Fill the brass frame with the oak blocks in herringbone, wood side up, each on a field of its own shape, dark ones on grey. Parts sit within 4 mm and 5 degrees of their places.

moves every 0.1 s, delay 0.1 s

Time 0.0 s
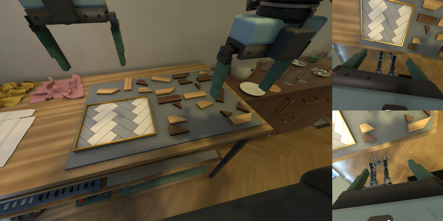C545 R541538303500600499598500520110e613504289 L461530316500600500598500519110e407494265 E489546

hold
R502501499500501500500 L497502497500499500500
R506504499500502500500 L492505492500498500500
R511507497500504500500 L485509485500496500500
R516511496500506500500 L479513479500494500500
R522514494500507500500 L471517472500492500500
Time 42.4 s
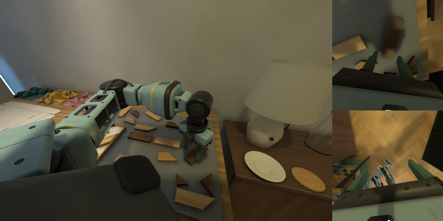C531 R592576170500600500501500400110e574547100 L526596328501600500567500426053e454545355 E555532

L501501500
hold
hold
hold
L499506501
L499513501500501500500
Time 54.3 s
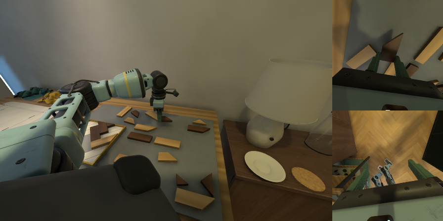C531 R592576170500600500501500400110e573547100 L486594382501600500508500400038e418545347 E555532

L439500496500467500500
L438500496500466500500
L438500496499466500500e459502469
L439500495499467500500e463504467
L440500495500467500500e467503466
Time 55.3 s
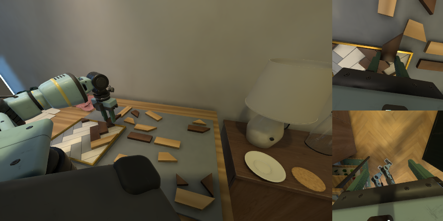C531 R592576169500600500501500400110e574547100 L419594377501600501598499479038e380547311 E555532

L439500496500467500500e487500474
L440501496500467501500e490500478
L447500496500471501500e493501483
L454500496500475500500
L465502497500481500500
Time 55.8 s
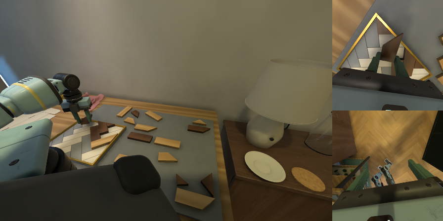C531 R592576170500600500501500400110e574547100 L389594375501600501593499535038e375547300 E555532

L474503498500486501500
L484503499500491501500
L492503500500495500500
L496502500
hold
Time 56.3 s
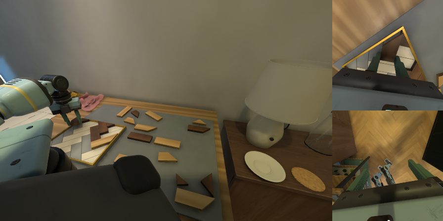C531 R592576170500600500501500400110e574547100 L381596374501600501587499550038e374547298 E555532

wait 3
L500500500
hold
hold
L500502500
L501504500
L500509500
L500513500
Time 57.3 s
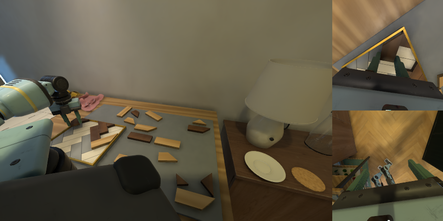C531 R592576170500600500501500400110e574547100 L381597374500600501587499550038e374548298 E555532

L499511502
L499507504
hold
L500501501
L500500500
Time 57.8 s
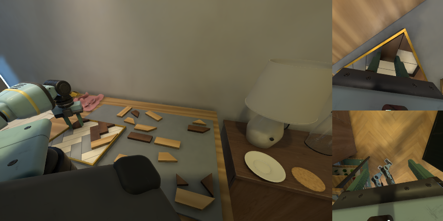C531 R592576170500600500501500400110e574547100 L381601375501600501587499550038e375549299 E555532

L500500500501500500510
L500500500500500500506
hold
hold
hold
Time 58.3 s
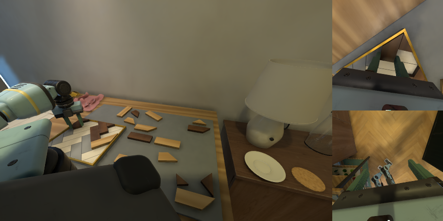C531 R592576170500600500501500400110e574547100 L381601375501600501587499550038e375549299 E555532

hold
hold
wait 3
L500495500
L501488501500500500509
L507484504500499500500e502500505
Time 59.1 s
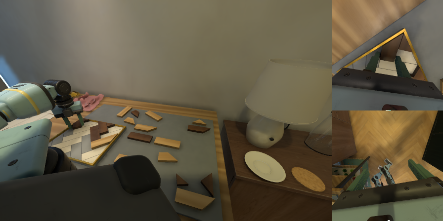C531 R592576170500600500501500400110e574547100 L381600375501600501587499550044e375548299 E555532

L514485508500498500500e504499510
L523491514500497500500e506497515
L531497519500497500500e509498522
L541500525500496500500e514500530
L547500528500495500500
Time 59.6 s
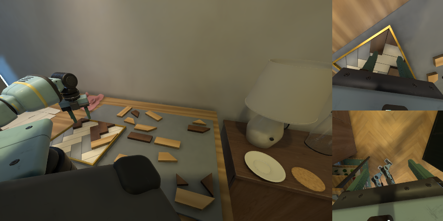C531 R592576170500600500501500400110e574547100 L392595382500600501584499554053e379547309 E555532

L550500529500494500500
L549500529500494500500
L549500529500494500500
L549500529500495500500
L549500529500495500500
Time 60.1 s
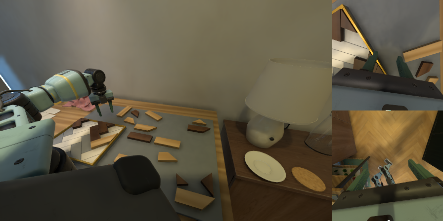C531 R592576169500600500501500400110e574547100 L419594398500600500578500563053e393545329 E555532

L548500528500495500500
L544501525501495500500
L536501522501496500500
L528501517500497500500
L521503512500498500500
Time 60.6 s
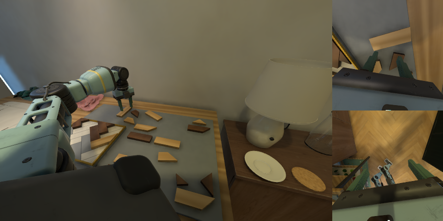C531 R592576169500600500501500400110e574547100 L442594412500600500572500569053e412545344 E555532

L512503507501498500500
L506502504
L503501502
L501501501
hold
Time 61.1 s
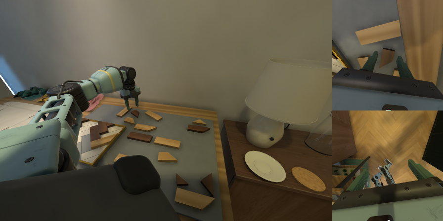C531 R592576169500600500501500400110e574547100 L447595415500600500571500571053e415545346 E555532

hold
L500500500
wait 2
L501507500
L502514499
L501517499501499500500
L500516500
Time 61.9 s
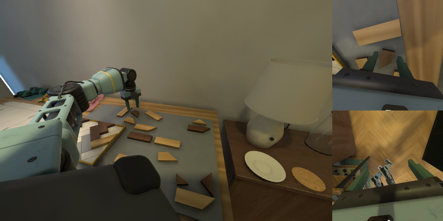C531 R592576169500600500501500400110e574547100 L448599415500600500570499571053e415546345 E555532

L500511500500500500500
L501506500
hold
hold
L500500500500500500460
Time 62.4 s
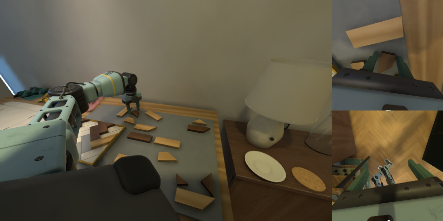C531 R592576169500600500501500400110e574547100 L448604415500600501570499571053e415547345 E555532

L500500500500500500460
L500500500500500500460
L500500500500500500461
hold
hold
L500492500
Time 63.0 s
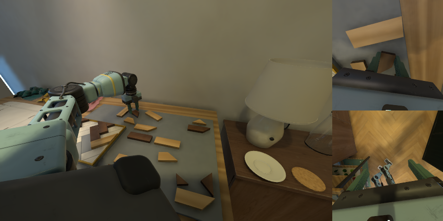C531 R592576169500600500501500400110e574547100 L448604415500600501570499571038e415547346 E555532

L499484499500501500500
L496478497500505500500
L492478494500511500500
L487484490500518500500
L481493486499525500500
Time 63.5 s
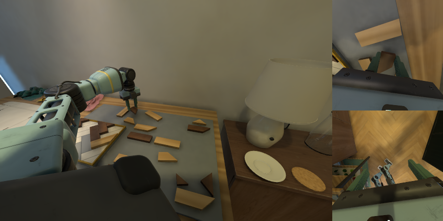C531 R592576169500600500501500400110e574547100 L446594413501600501578499562038e411545343 E555532

L476498482499533500500
L473500479499538500500
L471500478499539500500
L471500478499540500500e474499478
L471500478500540500500e475501477
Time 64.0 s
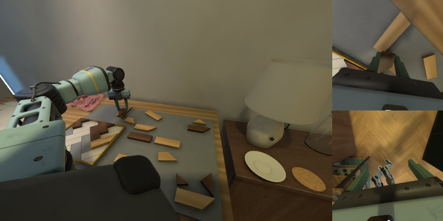C531 R592576169500600500501500400110e574547100 L432593403500600500600500502038e397543332 E555532

L470500478500540500500e476501476
L471500478499540501500
L471500478499541501500
L471500478499541500500
L470499478500540500500
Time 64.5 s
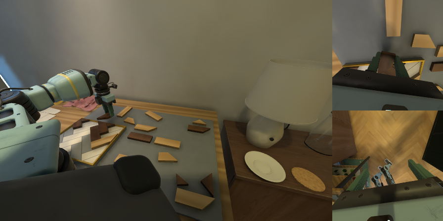C531 R592576170500600500501500400110e574547100 L416594390500600500573500432038e385543319 E555532

L471499478500540500500e483500472
L471500478499540500500e485503473
L471500478499541500500e486501472
L471500479500540500500e487501472
L471500478500540501500e489500474
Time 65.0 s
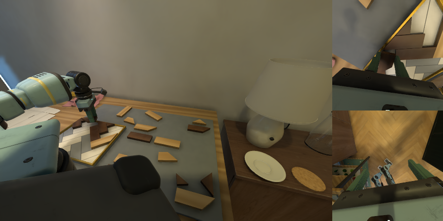C531 R592575169500600500501500400110e574547100 L400593378500600500507500400038e376543303 E555532

L471500478500540501500e490501473
L471500478500540500500e491502473
L472500478499540500500e492502473
L474500480499536500500e494501477
L478500484500530500500e496501481
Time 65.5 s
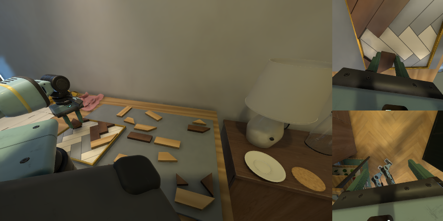C531 R592576170500600500501500400110e574547100 L385594366500600501437501422038e372544289 E555532

L483501488500524500500
L488502491500518500500
L492503494500511500500
L496503497500506500500
L498502499500503500500
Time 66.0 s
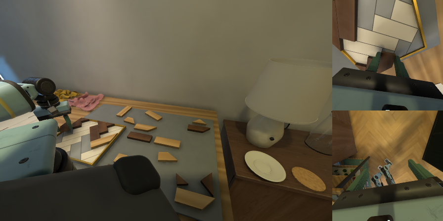C531 R592575169500600500501500400110e574547100 L377594361500600501414501448038e371544284 E555532

hold
hold
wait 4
L500501500
L500504499499501500500
L500509499
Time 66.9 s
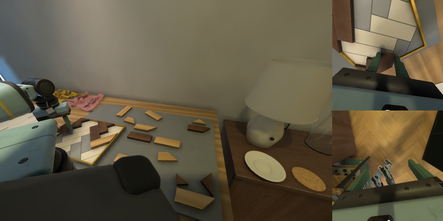C531 R592575169500600500501500400110e574547100 L377595360501600500413501450038e371544284 E555532

L500513500
L500511503
L500507504
L500504503
hold
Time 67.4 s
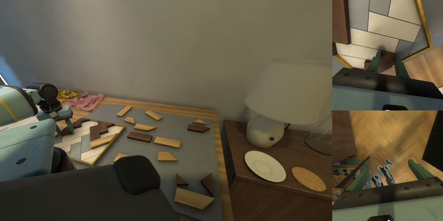C531 R592575169500600500501500400110e574547100 L377600362501600500413501450038e371545285 E555532

hold
L500500500500500500510
L500500500500500500506
hold
hold
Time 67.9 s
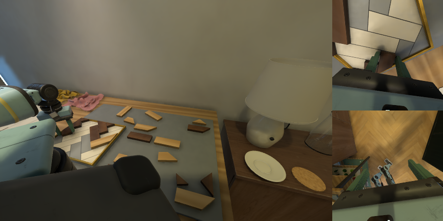C531 R592575169500600500501500400110e574547100 L377600362501600500413501450044e371546285 E555532

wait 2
L500494500
L501488500500500500509
L507484503500499500500
L516485506500498500500e501498507
L527491511500498500500e503500515
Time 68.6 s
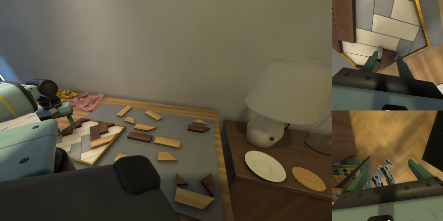C531 R592576170500600500501500400110e574547100 L380595363501600500414501449053e372544287 E555532

L538497516500497500500e505500522
L548500520500496500500e508500530
L555500523500495500500e511499535
L558500524500495500500e514498538
L558500523500495500500e517500540
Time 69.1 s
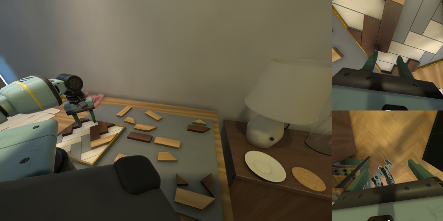C531 R592575169500600500501500400110e574547100 L406594374500600500418500443053e376543303 E555532

L559500523500495500500e521501542
L559501524501495500500e525502543
L558501524501495500500
L557500523501495500500
L558500523500495500500
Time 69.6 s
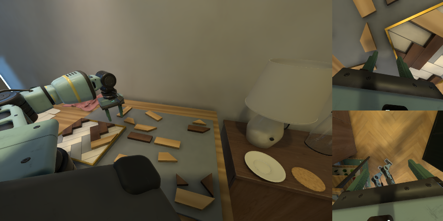C531 R592576170500600500501500400110e574547100 L438594387500600501424500435053e391544326 E555532

L558500523500495499500
L558500523501495499500
L556500523501495500500
L550500520500496500500
L543501517500497500500
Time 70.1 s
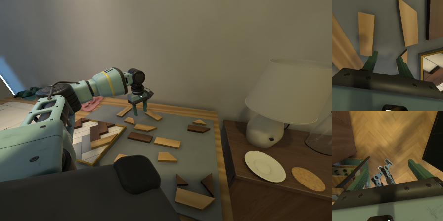C531 R592576170500600500501500400110e573547100 L468594399500600500430500428053e414545345 E555532

L533502513501497500500
L524503510
L515503506501499500500
L509503503
L503502502500499500500
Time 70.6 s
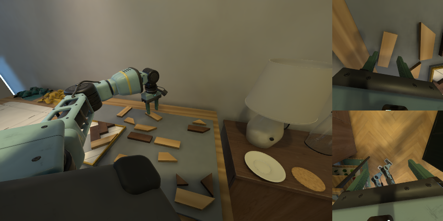C531 R592576170500600500501500400110e574547100 L480596404500600501433501426053e426547350 E555532

L501501501
hold
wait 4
L499500500
hold
hold
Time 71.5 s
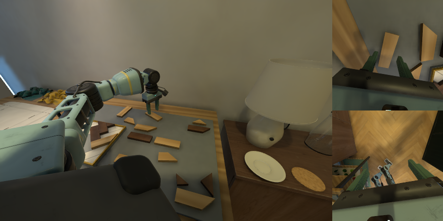C531 R592576170500600500501500400110e574547100 L480596404500600501433501426053e426547350 E555532

hold
L499507501
L499514501499501499500
L499517501
L499516501
L500511500
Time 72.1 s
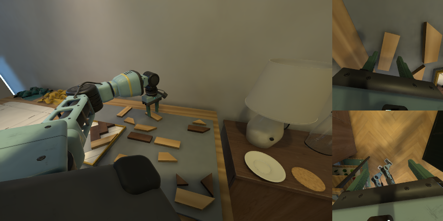C531 R592576170500600500501500400110e574547100 L480602405501600500433501426053e426548350 E555532

L500505500
L500502500
hold
hold
L500500500500500500460
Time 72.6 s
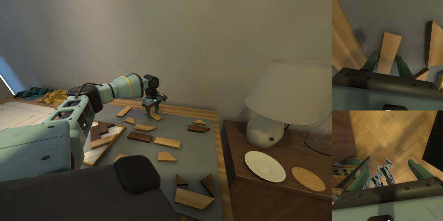C531 R592576170500600500501500400110e574547100 L480604405501600500433501426053e426549350 E555532

L500500500500500500460
L500500500500500500460
L500500500500500500490
L500500500500500500490
L500500500500500500490
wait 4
L500492500
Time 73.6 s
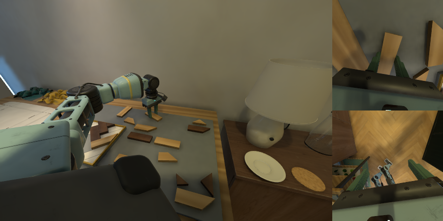C531 R592576170500600500501500400110e574547100 L480604405501600500433501426038e426549350 E555532

L499484499
L494478497500498500500
L487477493500495500500
L476483488500490500500
L467492484500487500500
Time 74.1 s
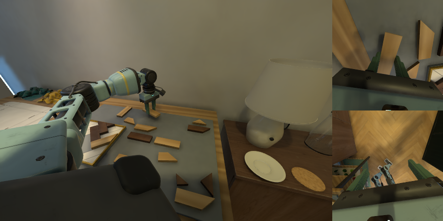C531 R592576170500600500501500400110e573547100 L474594402501600500439501421038e419546348 E555532

L458498480499483500500
Re500499500 L452500477499481500500e457497474
L449500475500480500500e455498469
L449500474500480500500e458498466
L449499475499480500500e463498466
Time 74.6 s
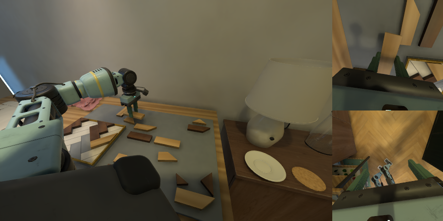C531 R592575169500600500501500400110e573546099 L449593389501600501470501405038e397544332 E555532

Re501503501 L449500475499480500500e465498463
L449500475500479500500e469499462
L449499474500479501500e471501459
L450499475500480500500
L449501475499480500500
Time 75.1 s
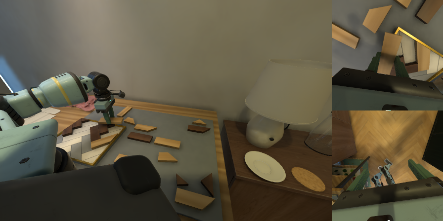C531 R592576170500600500501500400110e573547100 L421594375501600501508501400038e380544310 E555532

L449500475499480500500e481498457
L450499475500481500500e485501460
L455499478500482500500e488502463
L462501482499485500500e492500471
L470502486499488501500e495500479
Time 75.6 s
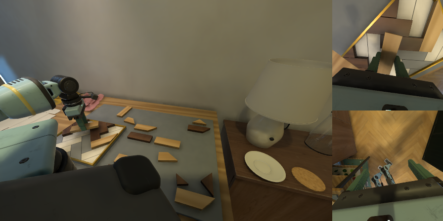C531 R592576170500600500501500400110e574547100 L396594363501600500541500409038e372544290 E555532

L479502489500491501500
L487503493500495500500
L492503496500497500500
hold
L499501500
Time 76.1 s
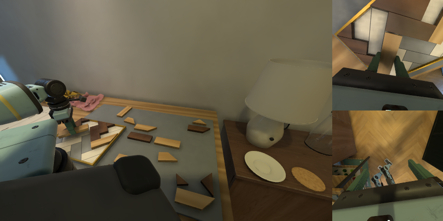C531 R592576170500600500501500400110e574547100 L389595359501600500550500414038e371544284 E555532

hold
L500500500
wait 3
L500502499
L499505499500501500500
L499509500
L500512500
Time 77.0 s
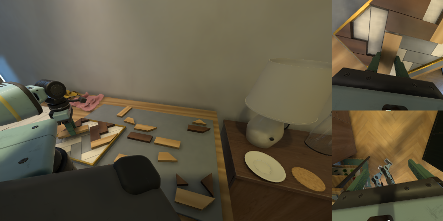C531 R592576170500600500501500400110e573547100 L389597359501600500549500413038e371545284 E555532

L500511501
L500507502
L501504502
hold
hold
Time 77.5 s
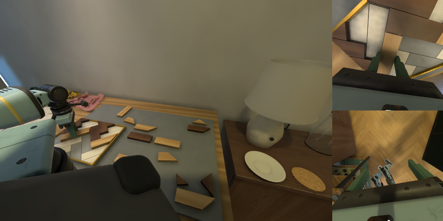C531 R592576170500600500501500400110e573547100 L389601359501600500550500413038e371546285 E555532

L500500500500500500510
L500500500500500500506
hold
hold
hold
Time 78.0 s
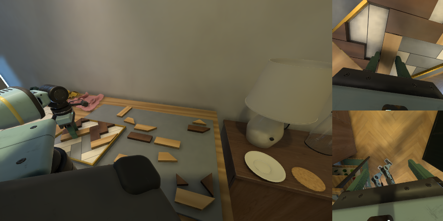C531 R592576170500600500501500400110e573547100 L389601359501600500550500413044e371546285 E555532

hold
L500494500
L501488500500501500509
L507484503500503500500
L514484508500506500500e502498511
L524490514500511500500e504500519
